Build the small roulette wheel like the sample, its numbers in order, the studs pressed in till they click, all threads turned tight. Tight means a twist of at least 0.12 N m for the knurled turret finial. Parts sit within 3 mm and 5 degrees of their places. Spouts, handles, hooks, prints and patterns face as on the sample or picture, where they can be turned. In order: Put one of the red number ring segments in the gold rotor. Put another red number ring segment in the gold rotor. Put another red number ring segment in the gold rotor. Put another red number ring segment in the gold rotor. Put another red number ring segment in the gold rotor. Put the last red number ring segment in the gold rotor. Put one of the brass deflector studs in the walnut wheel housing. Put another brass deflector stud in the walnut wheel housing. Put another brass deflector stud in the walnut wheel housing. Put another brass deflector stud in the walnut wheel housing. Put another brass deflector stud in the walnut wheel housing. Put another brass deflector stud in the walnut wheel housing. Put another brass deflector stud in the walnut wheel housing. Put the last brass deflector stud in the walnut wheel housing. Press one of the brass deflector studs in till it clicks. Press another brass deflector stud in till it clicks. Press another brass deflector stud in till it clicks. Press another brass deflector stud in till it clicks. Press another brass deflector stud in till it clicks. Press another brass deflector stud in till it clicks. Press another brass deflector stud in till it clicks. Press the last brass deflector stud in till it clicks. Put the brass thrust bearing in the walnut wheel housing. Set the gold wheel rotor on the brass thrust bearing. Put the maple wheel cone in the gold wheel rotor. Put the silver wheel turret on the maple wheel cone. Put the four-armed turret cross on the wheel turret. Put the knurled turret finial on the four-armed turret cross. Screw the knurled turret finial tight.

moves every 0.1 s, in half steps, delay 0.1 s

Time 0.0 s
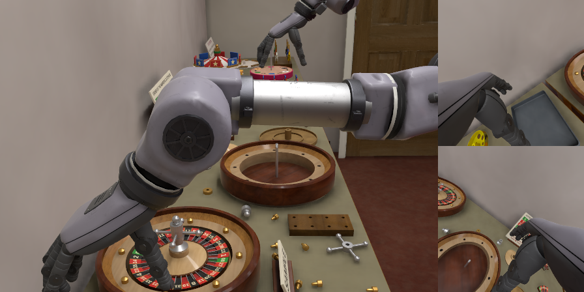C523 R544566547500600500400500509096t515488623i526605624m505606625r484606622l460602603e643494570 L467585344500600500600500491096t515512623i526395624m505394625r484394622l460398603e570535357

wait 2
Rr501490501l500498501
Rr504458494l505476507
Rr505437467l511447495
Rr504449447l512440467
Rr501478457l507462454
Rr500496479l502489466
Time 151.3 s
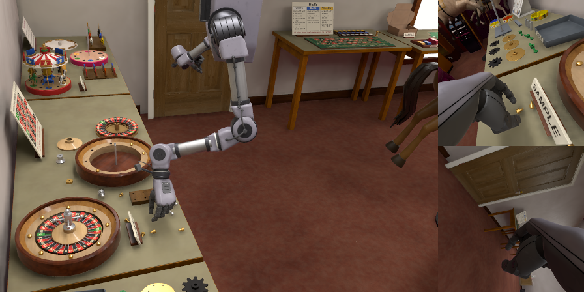C530 R496723849566574512506478597010t515529624i522564626m505544574r489540566l473538559e526644798 L465752546470595497446486583012t515472624i522434625m505456574r489460566l473462559e541681594

L501520506479478518500
L501522506481480517500
L500524502486486515500
L500524502491490510500
L500520502495494505500
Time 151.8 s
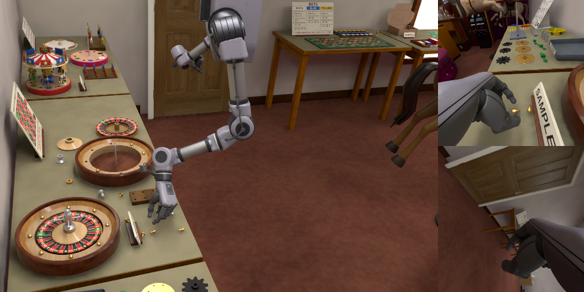C530 R496723849566574512506478597010t515529624i522564626m505544574r489540566l473538559e526644798 L465757546459588476434489574012t515472624i522434625m505456574r489460566l473462559e538684602

L500514502
L502510500
hold
hold
hold
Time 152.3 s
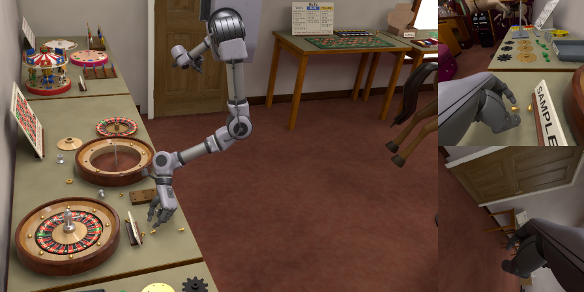C530 R496723849566574512506478597010t515529624i522564626m505544574r489540566l473538559e526644798 L465760547458587474433490573012t515472624i522434625m505456574r489460566l473462559e537684603

hold
L509510490500502500500
L515522481
L515528483500502500500
L507526493
L500522498
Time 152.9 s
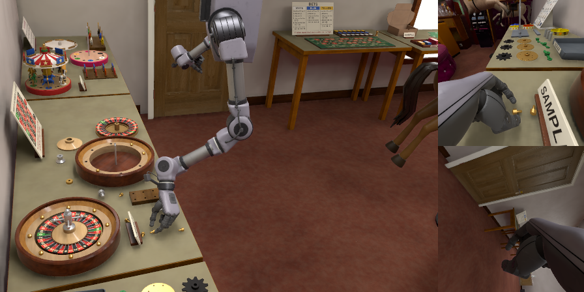C530 R496723849566574512506478597010t515529624i522564626m505544574r489540566l473538559e526644798 L467765544458587474434490574012t515472624i522434625m505456574r489460566l473462559e537684601

L500516500
L500508500
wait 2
Lt500498500i500501500
Lt500495500i500504500
Lt500495500
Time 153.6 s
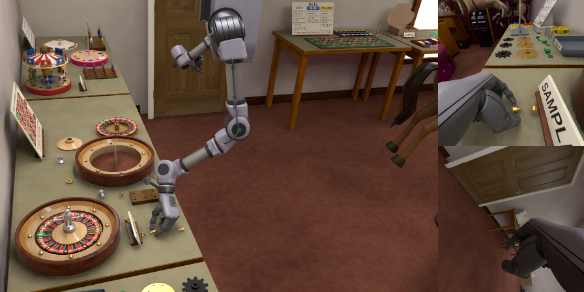C530 R496723849566574512506478597010t515529624i522564626m505544574r489540566l473538559e526644798 L467767544458587474434490574011t515472624i522435625m505456574r489460566l473462559e536684601

Lt500496500i500504500
Lt500496500i500504500
Lt500496500i500504500
Lt500495500i500504500
Lt500494500i500505500
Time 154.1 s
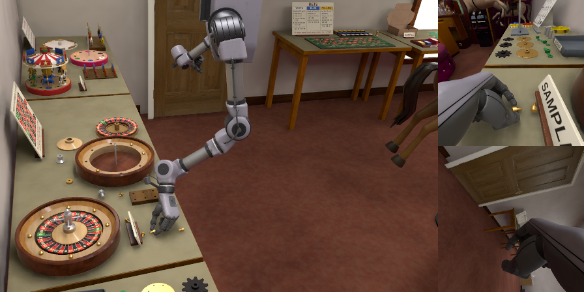C530 R496723849566574512506478597010t515529624i522564626m505544574r489540566l473538559e526644798 L467767544457587475434489574003t516467625i521441626m505456574r489460566l473462559e536684601

Lt500496499i500503499
Lt500491497i499507497m500500498r500500498l500500499
Lt501486495i499511495m500500497r500500497l500500497
Lt501486495m500500497
Lt501485495i499512495m500500497r500500497
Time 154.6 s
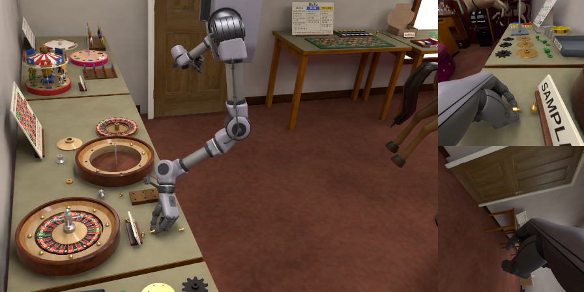C530 R496723849566574512506478597010t515529624i522564626m505544574r489540566l473538559e526644798 L467767544457587475434489574001t515465625i521443625m505456572r489460563l473462557e536684601

Lm500500497r500500497l500500498
Lt502486496m500500497l500500498
L502502500500500500500m500500497r500500497l500500498
Lm500500497l500499498
L502498500
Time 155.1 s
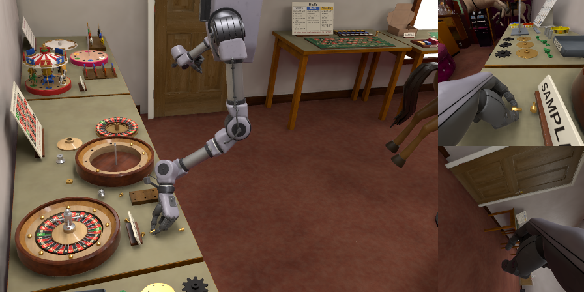C530 R496723849566574512506478597010t515529624i522564626m505544574r489540566l473538559e526644798 L467767544457587475434489574000t515465625i521443625m505456567r489460559l473462554e536684601

L502480500m500500497r500499498l500499498
L502458500500502498500t502489496i499510496l500499498
L500436498498506490500t503493498i500506498m500499498
L498424500499510482500t503494498i500505498m500499500r500499500
L498434502498514474500t503493498i499507498
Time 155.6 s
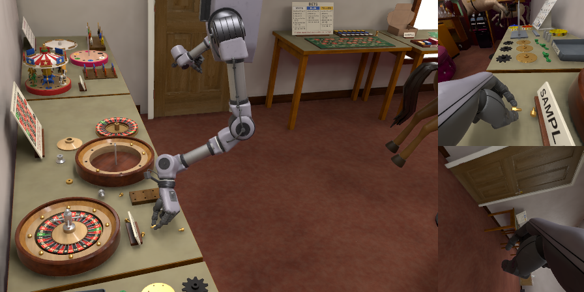C530 R496723849566574512506478597010t515529624i522564626m505544574r489540566l473538559e526644798 L467757544461589475436493576001t514465624i521442625m505456564r488459557l472461552e541682600

L498452502499516470500t502491497i499509497
L498466502499518468500t502490497i499510497m500500499r500499499
L498472500498518466500t502489497i499511496l500499500
L498476502496518466500t502488496i499513495
L499480504499518468500t503487496l500499499
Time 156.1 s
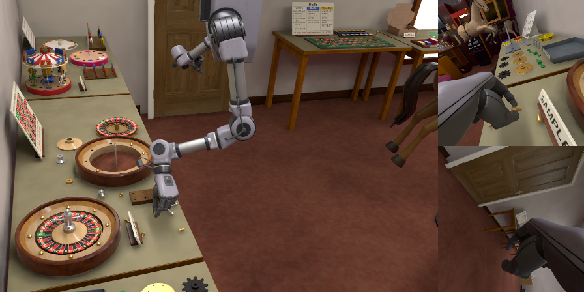C530 R496723849566574512506478597010t515529624i522564626m505544574r489540566l473538559e526644798 L468746544484596479449510585001t515464624i521442625m505455563r488457556l472460551e538683599

L499482504499518468500t502491498i499509497
L499482504498520466500t503494498i500506498
L499484504498520466500m500500501r500501501l500501501
L501486504499518468500m500500502r500501502l500501502
L501488504497518468500
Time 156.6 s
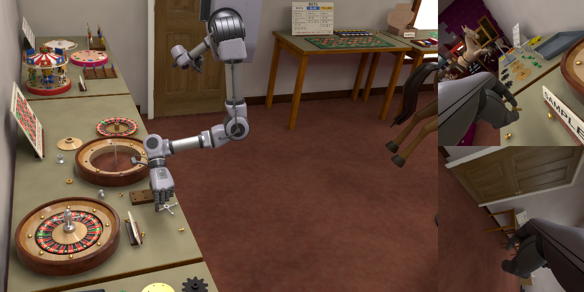C530 R496723849566574512506478597010t515529624i522564626m505544574r489540566l473538559e526644798 L469741546510597478470524592001t516465624i521442626m505455564r488458557l472460551e533684601

L501490504496518466500
L499492504499516470500
L499494504500514474500
L500496502499510480500
L500500500500508486500
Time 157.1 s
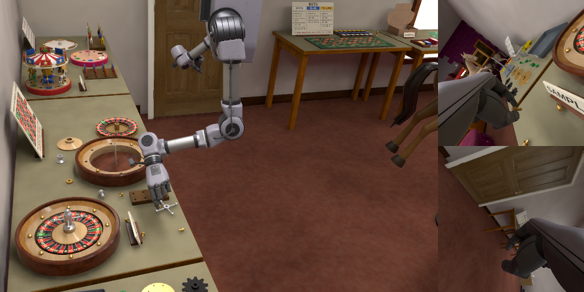C530 R496723849566574512506478597010t515529624i522564626m505544574r489540566l473538559e526644798 L470738546532591473491531595001t516465624i521442626m505455565r488458558l472460553e529685604

L498502500501506492500
L500502500499502496500
hold
hold
Lt501494499m500501501r500500501
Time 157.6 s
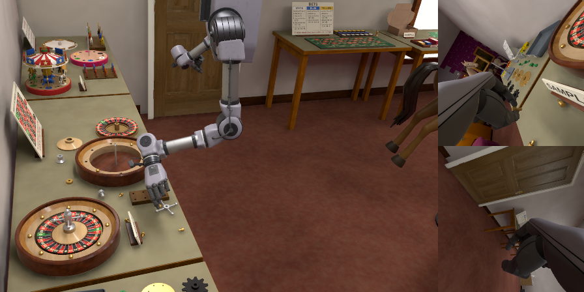C530 R496723849566574512506478597010t515529624i522564626m505544574r489540566l473538559e526644798 L470738546537589472496532595001t516465624i521442626m505455565r488458558l472460553e528685604

hold
hold
B501495500
B504486500
B506475500
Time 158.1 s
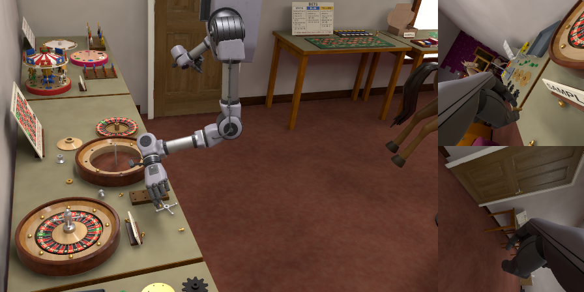C530 R495723851567574512506478597010t515529624i522564626m505544574r489540566l473538559e525644800 L469738548537589472496532595001t515465625i521442626m505456566r488458559l472460553e528685606

B509464499
B511455499
B513447499
B515441499
B516437498
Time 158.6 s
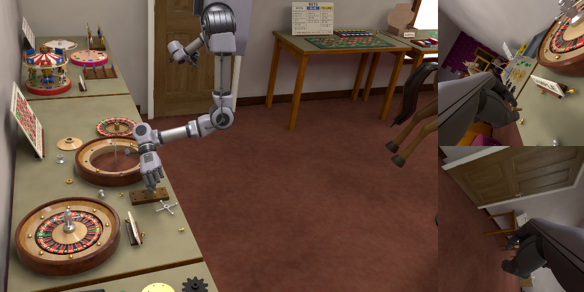C530 R487723875567574512507478597010t515529624i522564626m505544574r489540566l473538559e517644824 L460738572536589472496531595001t515465625i521442626m505456566r488458559l472460553e519685630

B516434498
B516434498
B516434499
B516437499
B515439499
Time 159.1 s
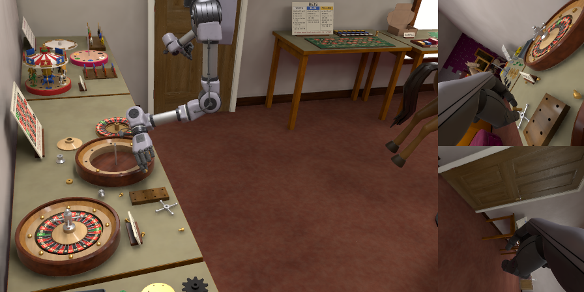C530 R476723909567574512507478597010t515529624i522564626m505544574r489540566l473538559e506644858 L448738606536589472497532595001t515465625i521442626m505456566r488458559l472460553e507685664

B514445498
B511454499
B509462499
B507472499
B505481499
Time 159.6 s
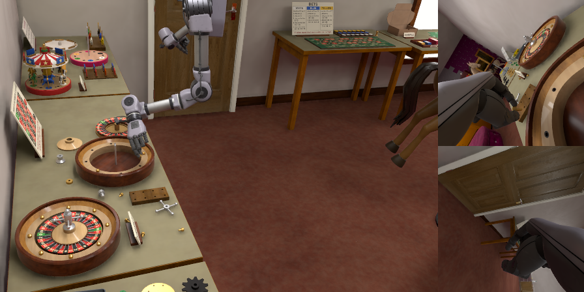C530 R469723932567574511508478597010t515529624i522564626m505544574r489540566l473538559e499644881 L439738630536589472497531595001t515465625i521442626m505456566r488458559l472460553e498685687

B503491500
hold
hold
hold
hold
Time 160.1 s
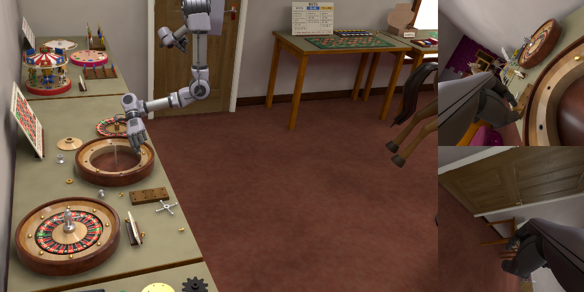C530 R468723934567574511508478597010t515529624i522564626m505544574r489540566l473538559e498644883 L438738632536589472497532595001t515465625i521442626m505456566r488458559l472460553e497685689

hold
hold
L500502502501502492500
L498506502501506484500
L497510505502508475500
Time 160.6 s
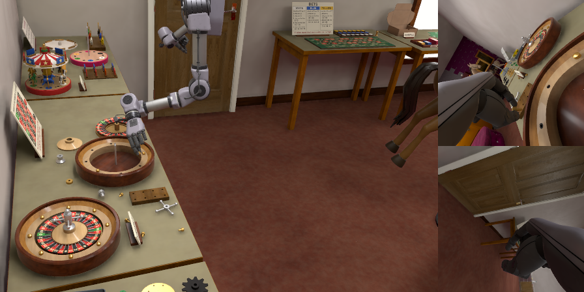C530 R468723934567574511508478597010t515529624i522564626m505544574r489540566l473538559e498644883 L438739632541587471501531595001t515465625i521442626m505456566r488458559l472460553e496686689

L499514506503510469500
L499518508502512465500
L499522508502512465500
L499526508503510469500
L499530506504508473500
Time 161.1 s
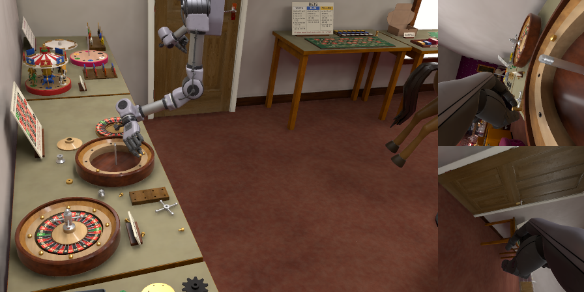C530 R468723934567574511508478597010t515529624i522564626m505544574r489540566l473538559e498644883 L439743634562572468519526595001t515465625i521442626m505456566r488458559l472460553e488686692

L501532504501506484500
L500532500501504492500
L500526500
L500516500
L500508500
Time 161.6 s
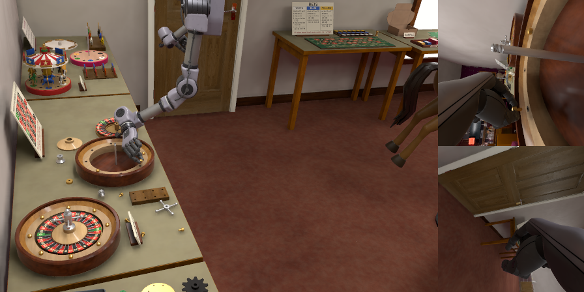C530 R468723934567574511508478597010t515529624i522564626m505544574r489540566l473538559e498644883 L439750634567566467524523594001t515465625i521442626m505456566r488458559l472460553e483686693

hold
hold
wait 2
L498504500
L496508501
L496510503
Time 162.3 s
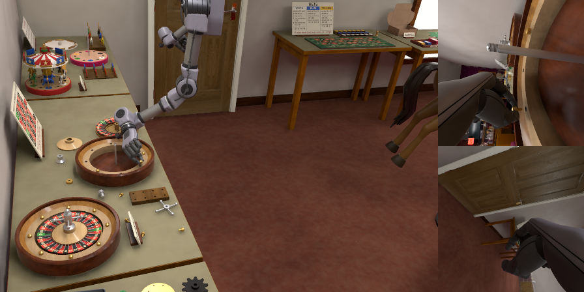C530 R468723934567574511508478597010t515529624i522564626m505544574r489540566l473538559e498644883 L439751634567567467524523594001t515465625i521442626m505456566r488458559l472460553e482686693

L498508502
L502508500
L502506498
hold
L498502500
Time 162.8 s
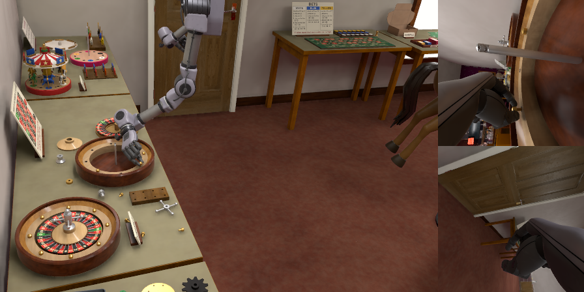C530 R468723934567574511508478597010t515529624i522564626m505544574r489540566l473538559e498644883 L439753634567567467524523594001t515465625i521442626m505456566r488458559l472460553e481686693

L496504501
L496504501
L498506500
L498506502
hold
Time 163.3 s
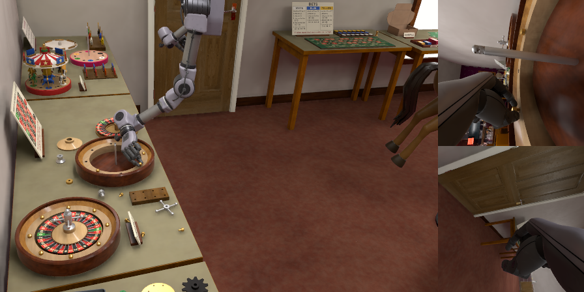C530 R468723934567574511508478597010t515529624i522564626m505544574r489540566l473538559e498644883 L438754635567567467524523594001t515465625i521442625m505456566r488458559l472460553e479686693

hold
hold
Lt501497499i500503499
Lt500501500i500501500
Li500499500
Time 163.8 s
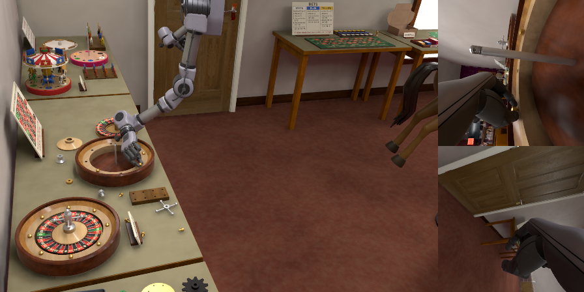C530 R468723934567574511508478597010t515529624i522564626m505544574r489540566l473538559e498644883 L438755635567567467524523594001t514465625i521442626m505456566r488458559l472460553e479686693

Lt500501500
Lt500501500i500499500
Lt500502500i500499500
Lt501506500i501495500
Lt501507500m500500504r500501503l500501503
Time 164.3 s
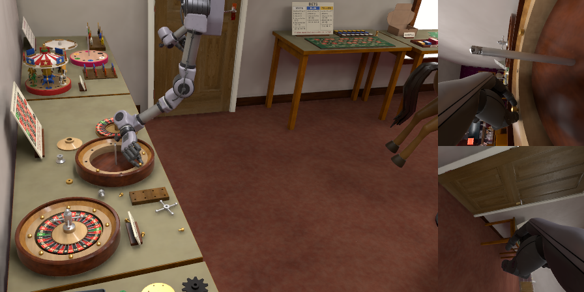C530 R468723934567574511508478597010t515529624i522564626m505544574r489540566l473538559e498644883 L438755635567567467524523594004t514467624i522439626m505456566r488458559l472460553e479686693

Lt502507500i500497500m500500506r500501505l500501504
Lm500500506r500501505l500501505
Lm500500504r500501504l500501504
Lt502504501m500500503
hold
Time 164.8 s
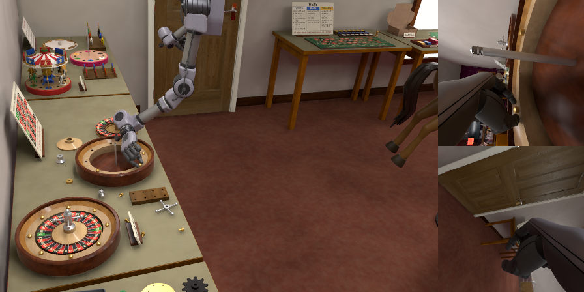C530 R468723934567574511508478597010t515529624i522564626m505544574r489540566l473538559e498644883 L438754635567567467524523594010t514471624i522436626m505457574r489460565l473462559e479686693

Lt503503501
Lt503503501
R492492501500500502500 L500492502t503505501i500498500l500500501
R480480501499500506500 L500474502t503506501
R460478489493498509500 L501456494501498504500t501503500
R440490468486494513500 L505448483500494512500t499498500
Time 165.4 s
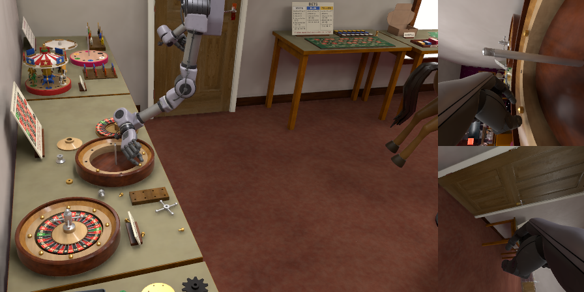C530 R463720934564576511508480598010t515529624i522564626m505544574r489540566l473538559e496639886 L438749635566568467523523595016t517476625i522434626m505456574r489460566l473462560e482686693

R438506446478490512500 L510454466502490522500t498497500
R452518433473484507500 L514470453503488528500
R469524426470480501500 L515484445503486532500
R479528422469478497500 L516490438504486534500
R483526424469478497500 L516492438506486534500
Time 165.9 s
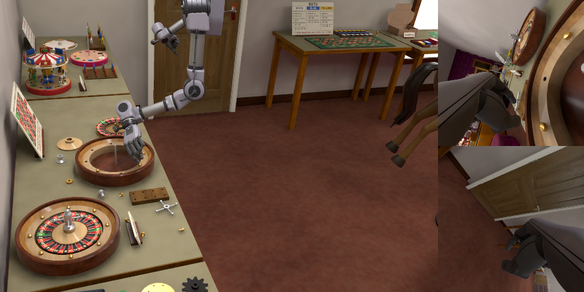C530 R452724916560580501494504600010t515529624i522564626m505544574r489540566l473538559e495640885 L440743623550583476507524597013t515473625i522434626m505456574r489460566l473462560e493685681

R483524426471476497500 L518494436506486534500
R486522429473476496500 L518496438503486532500
R486520427473474498500 L520498436503486532500
R488516429475474498500 L518498436503486532500
R488512429475472498500 L518500436504486534500
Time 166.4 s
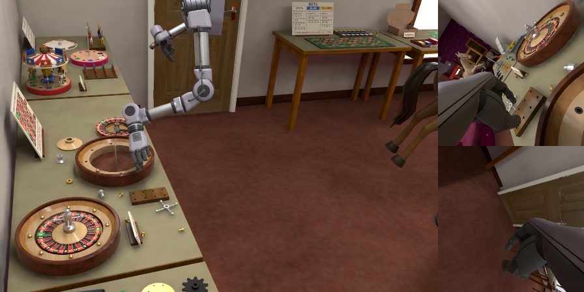C530 R448730896562578495472528592010t515529624i522564626m505544574r489540566l473538559e500648880 L444742607525596484487519597013t515473625i522434626m505456574r489460566l473462560e504677664

R486510427476472500500 L519500434504486534500
R484506430476472502500 L520502436506486534500
R484504432478472502500 L518506438506486534500
R482502432480470501500 L518508440504486534500
R482500432480470503500 L520508440503486532500
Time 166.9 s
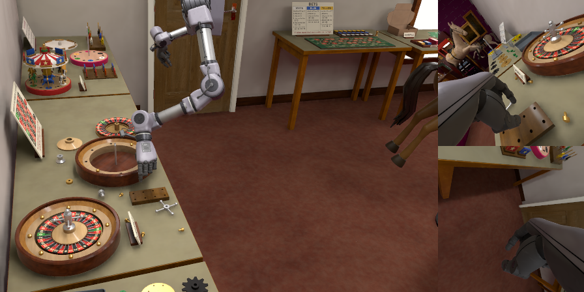C530 R444731877563577496449545573010t515529624i522564626m505544574r489540566l473538559e504656872 L448744590496599490470508595013t515473625i522434626m505456574r489460566l473462560e512666649

R483496434482470503500 L519512442503486532500
R483490436483468505500 L516518449503486532500
R481488436483468505500 L515522457503488528500
R481486438485468507500 L511526470504490522500
R479484439487468508500 L505528483502494514500
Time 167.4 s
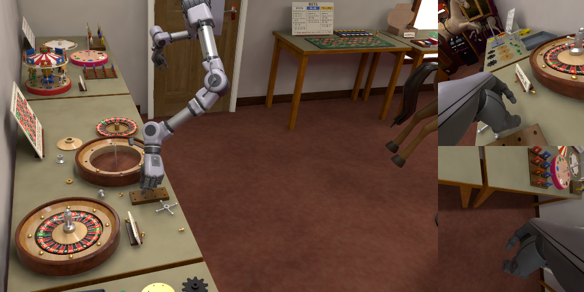C530 R439729860560580502429552547010t515529624i522564626m505544574r489540566l473538559e508664862 L451749577471595491458496591013t515473625i522434626m505456574r489460566l473462560e514661644

R478480441488466510500 L501524492499496508500
R476476443488466510500 L502520500499498504500
R478474445490468512500 L500514502
R478470445492466514500
R477468449494466513500
